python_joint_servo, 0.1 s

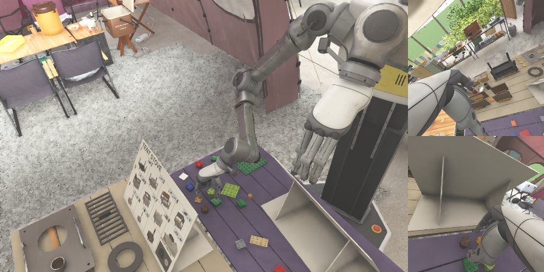R joints 15 41 -48 94 -3 -70 112, 595 -346 79, 20 14 -97, 63 -78 2, 27, tips 14 21 134, 16 81 136, 7 47 80, -11 43 71. L joints 91 45 -59 110 67 -97 80, 660 46 623, 0 0 -100, -100 0 0, 104, tips 9 10 133, 25 -112 135, 7 -113 135, -11 -113 131. Torso joints 840. Base. Camera 1090 192 1057, -51 -54 -67, -68 73 -7
right.servo_j([0.257, 0.721, -0.839, 1.643, -0.047, -1.218, 1.958])
right.gripper.move(0.027)
right.move_thumb(0.014, 0.021, 0.134)
right.move_index(0.016, 0.081, 0.136)
right.move_middle(0.007, 0.047, 0.080)
right.move_ring(-0.011, 0.043, 0.071)
left.servo_j([1.592, 0.777, -1.036, 1.917, 1.161, -1.697, 1.399])
left.gripper.move(0.104)
left.move_thumb(0.009, 0.010, 0.133)
left.move_index(0.025, -0.112, 0.135)
left.move_middle(0.007, -0.113, 0.135)
left.move_ring(-0.011, -0.113, 0.131)
torso.move(0.840)
base.move(0.000, 0.000, 0.000)

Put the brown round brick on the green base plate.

right.servo_j([0.263, 0.710, -0.838, 1.628, -0.057, -1.218, 1.963])
right.move_thumb(0.013, 0.021, 0.134)
right.move_middle(0.007, 0.047, 0.081)
left.servo_j([1.592, 0.777, -1.035, 1.919, 1.162, -1.698, 1.401])
